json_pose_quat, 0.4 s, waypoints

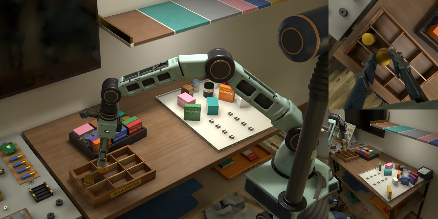R 463 512 126, 9 14 -99, 86 -51 1, 34. Base. Camera -628 1072 1163, 66 -50 -56, -59 -81 3
{"arm": {"position": [0.463, 0.512, 0.126], "rotation": [0.038, -0.865, -0.495, -0.073], "gripper": 0.034}, "base": [0.000, 0.000, 0.000]}

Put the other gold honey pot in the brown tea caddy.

{"arm": {"position": [0.463, 0.528, 0.114], "rotation": [0.041, -0.865, -0.495, -0.078], "gripper": 0.029}}
